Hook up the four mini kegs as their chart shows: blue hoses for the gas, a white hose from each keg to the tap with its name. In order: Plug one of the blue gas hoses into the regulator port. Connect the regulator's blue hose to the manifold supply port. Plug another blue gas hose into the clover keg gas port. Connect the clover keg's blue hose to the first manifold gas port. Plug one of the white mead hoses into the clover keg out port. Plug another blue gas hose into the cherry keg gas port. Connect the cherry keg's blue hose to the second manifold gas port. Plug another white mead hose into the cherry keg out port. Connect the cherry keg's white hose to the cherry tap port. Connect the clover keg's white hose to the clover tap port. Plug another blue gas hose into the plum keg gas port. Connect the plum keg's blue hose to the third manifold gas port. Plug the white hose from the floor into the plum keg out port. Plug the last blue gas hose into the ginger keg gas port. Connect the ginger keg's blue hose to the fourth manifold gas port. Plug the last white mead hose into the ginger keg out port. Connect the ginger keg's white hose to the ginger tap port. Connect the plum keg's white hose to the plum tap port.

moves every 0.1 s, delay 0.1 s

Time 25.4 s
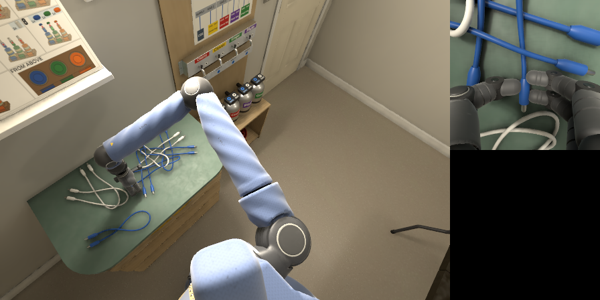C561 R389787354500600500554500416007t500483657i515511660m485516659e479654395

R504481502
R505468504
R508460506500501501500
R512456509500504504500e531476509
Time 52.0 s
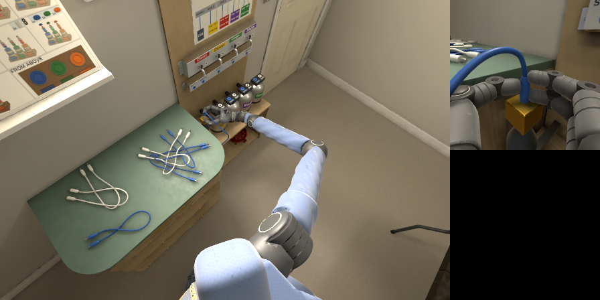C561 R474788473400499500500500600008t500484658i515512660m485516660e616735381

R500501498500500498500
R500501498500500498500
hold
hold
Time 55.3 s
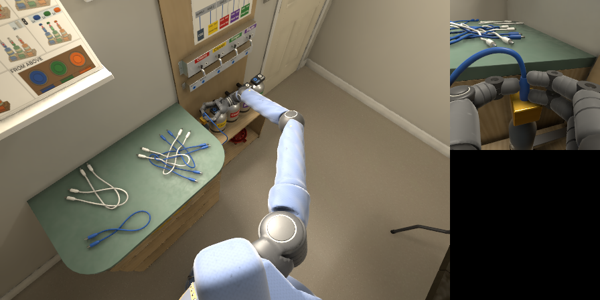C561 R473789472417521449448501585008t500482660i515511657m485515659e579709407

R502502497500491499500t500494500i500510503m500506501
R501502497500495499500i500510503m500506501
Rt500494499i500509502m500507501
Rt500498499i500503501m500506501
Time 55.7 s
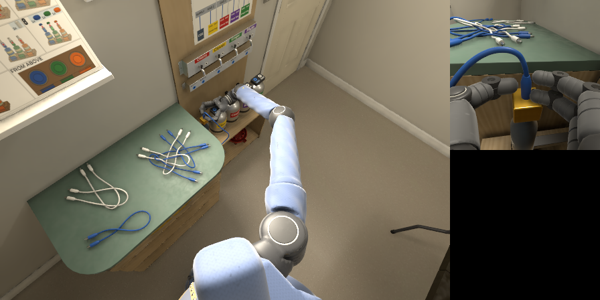C561 R474789472421521442441501581021t500477659i515522660m485519659e571707409

R500501498500503500500t500500499m500506501
R500501498500506500500i500499500
R501501498499511499500m500506502e534513487
R501502498499515499500m500506503
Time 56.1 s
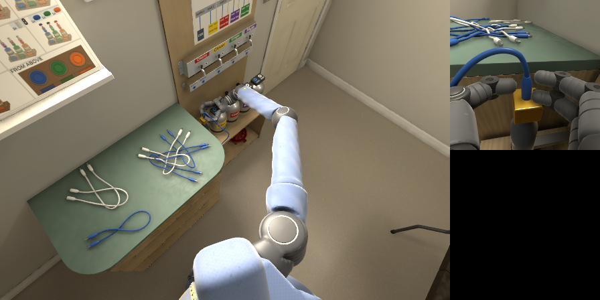C561 R474789472418522446445501584022t500477658i515522661m485520658e575707408

R502502499500517500500
R502502499500516500500
R501502500499515500500m500504503
R501502500499515500500e533517481
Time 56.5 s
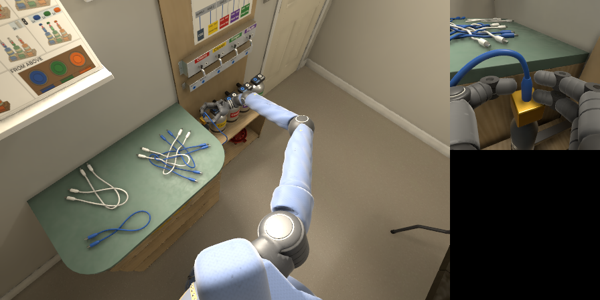C561 R473789472408522467466501594023t500477658i515522660m485522660e599714399

R502502500499515500500
R503502500500516500500
R502502500500516500500
R503502500499516500500t500505500i500494499m500495499
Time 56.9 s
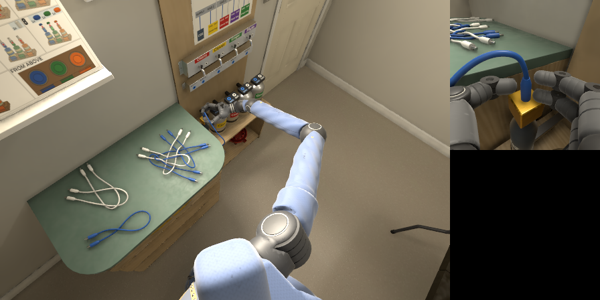C561 R473789473404522486486501599023t500477658i515522660m485523661e612717391

R502502499499514500500m500494499
R502502499499510500500i500495500m500493499
R502502498499506500500t500503500i500495500m500493498
Rt500498500i500495500m500493498
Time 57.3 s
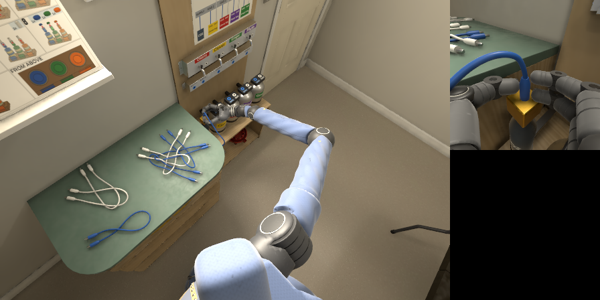C561 R473789473403522500500501600014t500481659i515516660m485520662e619718387

R502503498i500495500m500493498
Ri500501500m500493499
Rt500499500m500493499
R501503497499498500500
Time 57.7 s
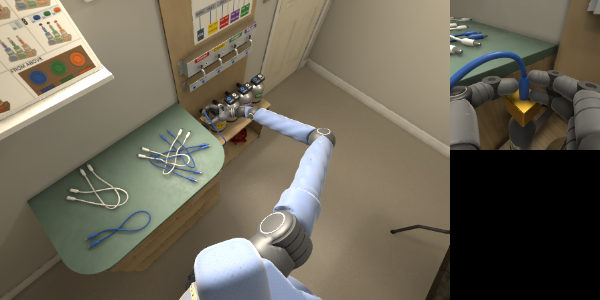C561 R473789474403522500501501600014t500479659i515514660m485517662e619718387

R501503497499494500500m500492498
R500504497499490500500t500504499i500497499m500494497
R500504497499487500500t500511495i500491496m500489494
R500504496499485500500t500517491i500486493m500485491
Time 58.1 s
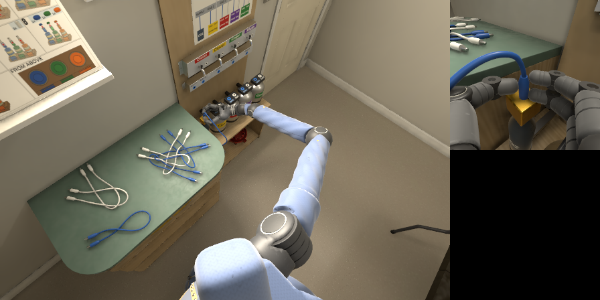C561 R474789473403522488488500599010t500481658i515513660m485515661e614718390

R500504496499485500500t500517490i500486493m500483491
R500503497498486500500
R500503497498486500500t500516490
R500503496498486500500
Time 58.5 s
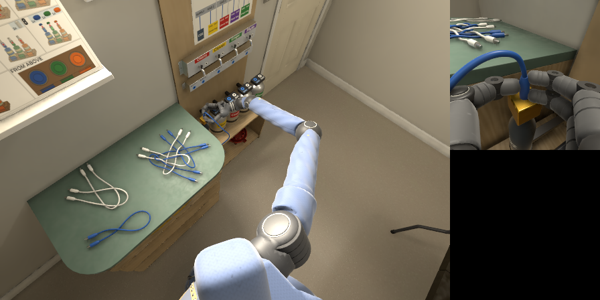C561 R474789473407522470469500595008t500483658i515512659m485515660e601716398

R500503496499486499500
R500503496499486499500
R500503496498485500500
R500502497498486500500
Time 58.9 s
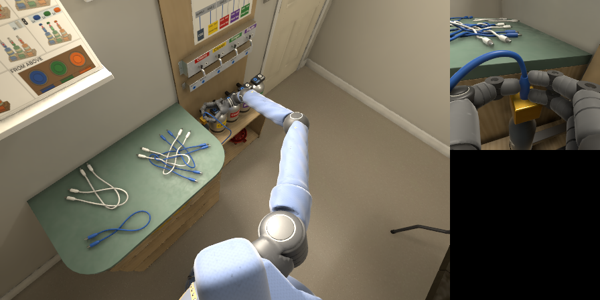C561 R474789472415522453452500587008t500483658i515512659m485515660e584710405

R500502497499488499500t500510494i500493496m500490495
R501501496499491499500t500499499i500504499m500501498
R501501496t500492502i500511501m500508500
Rt500491502i500511501m500508500
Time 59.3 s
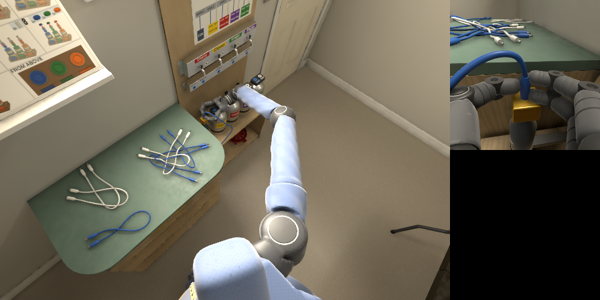C561 R474789472421522443441500581013t500481658i515516659m485517659e572706409

R501500497499499500500t500492500i500509501m500509501
Rt500495499i500503500m500508501
Rm500508502
R501499500
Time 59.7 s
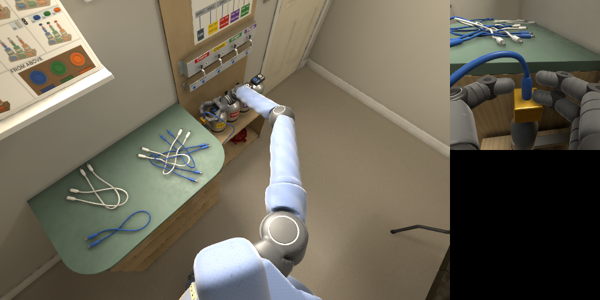C561 R474789471422522442441501580028t500473658i515524660m485522658e571706409

R504497502
R508494504m500505502
R514491506501500500500t500501500m500503502
R521488505504501499500t500499500i500502500m500503501
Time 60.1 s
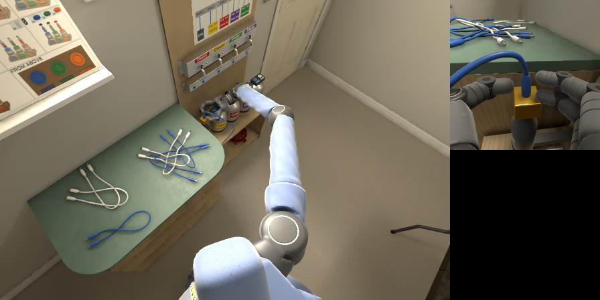C561 R477788474422522442441501580031t500473658i515524660m485528661e572705409

R527490497509504498500t500499500m500499499
R532494488514506497500i500501500m500497499e554481489
R532498481518507496500e565484481
R528501477519507494500e567491475
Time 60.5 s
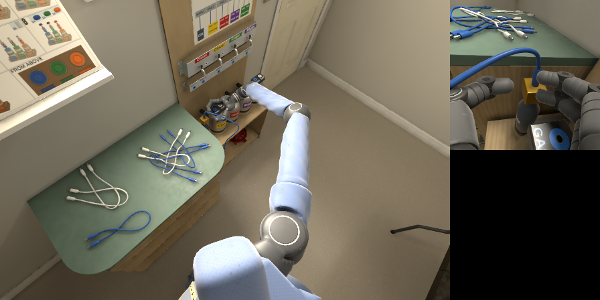C561 R487786472419531451446490583032t500472658i515526660m485527660e587699407

R527503475519507494500t500500501
R527503475519507494500
R528502474521507495500t500501500
R529502472522508495500
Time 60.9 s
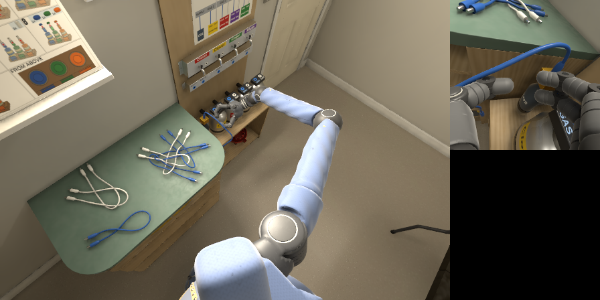C561 R500789462418550473454468583031t500472659i515526660m485526660e623691391

R530503471523509495500
R535505470526508494500
R544509469531507494500
R552512475534502495500
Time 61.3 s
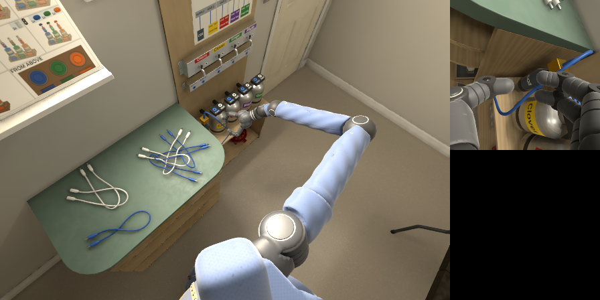C561 R512791453420560499459445573031t500473659i515526660m485526660e641682379

R556516487534495496500
R557519502532489496500
R558521511530485495500
R558522515530482495500
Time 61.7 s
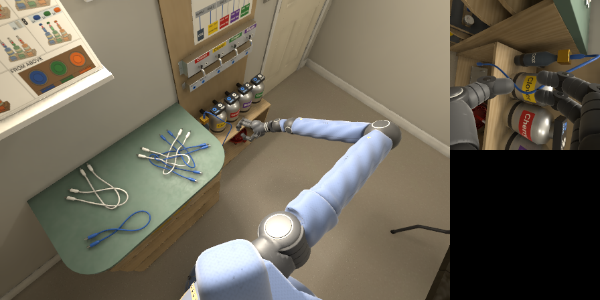C561 R538799452421558521449419531030t500473659i515525660m485526660e653672366

R556522514530481494500
R546524510530481492500
R531527504530479490500
R512532497531477487500
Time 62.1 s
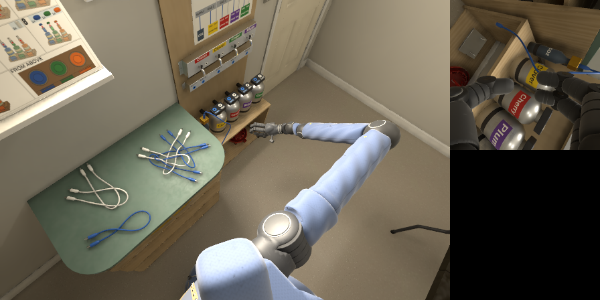C561 R557810458420555523440423479030t500473659i515525660m485526660e652674368

R496537491532476484500
R486539487532474483500
R483540484532473482500
R483538485530473482500
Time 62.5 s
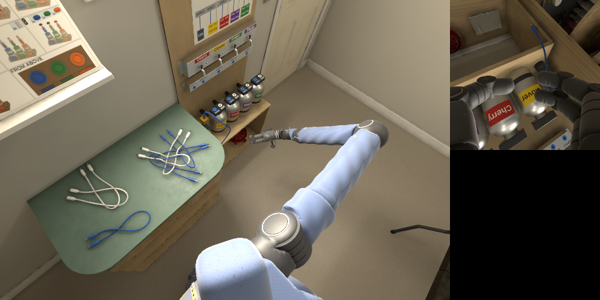C561 R554827453424562522445458428030t500473659i515525660m485526660e647681373

R484535485528474483500
R487527489522478487500
R490519491515485491500
R495510495509491494500
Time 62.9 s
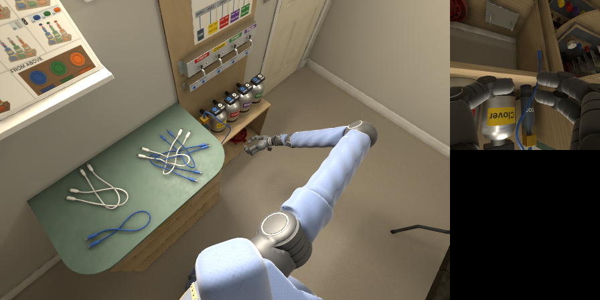C561 R549840449429567521467494406030t500473659i515525660m485526660e643688376

hold
R499499499
hold
hold
